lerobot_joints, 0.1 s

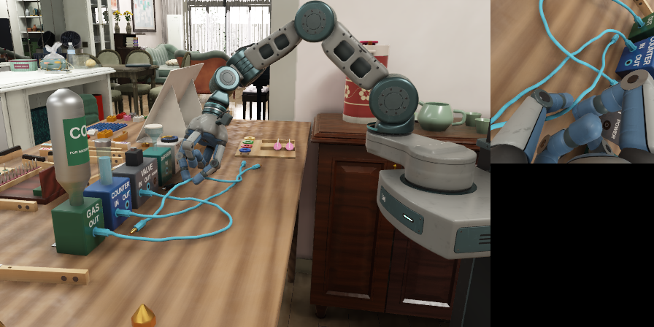R joints 75 -50 40 92 -43 32 32, 596 -165 48, 35 48 -80, 87 -49 8, 5, tips 0 -11 158, 21 0 125, 0 13 159, 23 0 99. Torso joints 520. Base. Camera 616 820 380, -14 -95 -29, -99 15 0
{"j1.pos": 75.0, "j2.pos": -50.1, "j3.pos": 40.1, "j4.pos": 91.5, "j5.pos": -43.3, "j6.pos": 31.8, "j7.pos": 31.8, "grip.pos": 3, "thumb_x.pos": 0.0, "thumb_y.pos": -10.9, "thumb_z.pos": 157.9, "index_x.pos": 21.0, "index_y.pos": 0.0, "index_z.pos": 124.5, "middle_x.pos": 0.0, "middle_y.pos": 13.4, "middle_z.pos": 158.6, "ring_x.pos": 23.4, "ring_y.pos": 0.0, "ring_z.pos": 98.5, "t1.pos": 519.6, "forward.pos": 0.0, "left.pos": 0.0, "turn_left.pos": 0.0}

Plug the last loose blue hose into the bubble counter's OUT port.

{"j1.pos": 75.0, "j2.pos": -50.1, "j3.pos": 40.1, "j4.pos": 91.6, "j5.pos": -43.2, "j6.pos": 31.7, "j7.pos": 31.8, "grip.pos": 2, "thumb_x.pos": 0.0, "thumb_y.pos": -9.9, "thumb_z.pos": 157.5, "index_x.pos": 21.2, "index_y.pos": 0.0, "index_z.pos": 124.8, "middle_x.pos": 0.0, "middle_y.pos": 12.4, "middle_z.pos": 157.9, "ring_x.pos": 23.7, "ring_y.pos": 0.0, "ring_z.pos": 97.9, "t1.pos": 519.6, "forward.pos": 0.2, "left.pos": 0.0, "turn_left.pos": 0.0}
